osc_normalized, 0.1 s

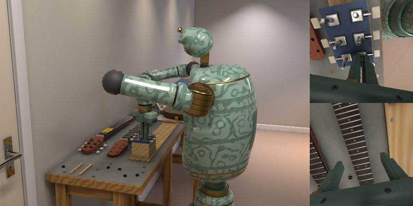R 470 -474 102, -1 0 -100, -100 3 1, 76. L 331 25 114, 1 -1 -100, -92 40 -1, 6. Base. Camera -90 1447 606, 25 -94 -22, -97 -26 1

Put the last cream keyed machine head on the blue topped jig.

[0.000, 0.000, 0.000, 0.000, 0.000, 0.000, -0.38, 0.000, 0.005, 0.001, 0.000, 0.000, 0.000, 0.71, 0.000, 0.000, 0.000]
